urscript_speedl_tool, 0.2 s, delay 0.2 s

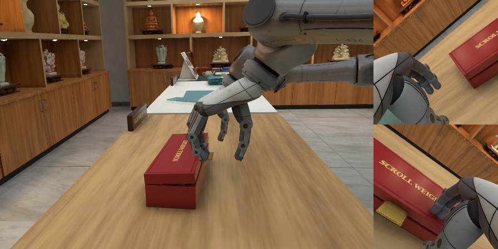R 57 261 868, -1 100 0, -99 -1 16, 47, tips 13 19 134, 25 83 135, 7 82 135, -11 84 132. L 61 204 572, 0 100 0, 99 0 -16, 48, tips 13 -19 134, 25 -83 135, 6 -83 135, -11 -83 131. Base. Camera 1165, -1 25 97, 100 3 0

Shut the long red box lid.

speedl(in_tool([0.001, 0.001, 0.002, 0.00, 0.00, 0.00]), a=5) # right
rq_move(138) # right
set_thumb([0.000, 0.000, 0.000]) # right
set_index([0.000, 0.000, 0.000]) # right
set_middle([0.000, 0.000, 0.000]) # right
set_ring([0.000, 0.000, 0.000]) # right
speedl(in_tool([0.000, 0.000, 0.000, 0.00, 0.00, 0.00]), a=5) # left
rq_move(138) # left
set_thumb([0.000, 0.000, 0.000]) # left
set_index([0.000, 0.000, 0.000]) # left
set_middle([0.000, 0.000, 0.000]) # left
set_ring([0.000, 0.000, 0.000]) # left
set_base([0.000, 0.000, 0.00])
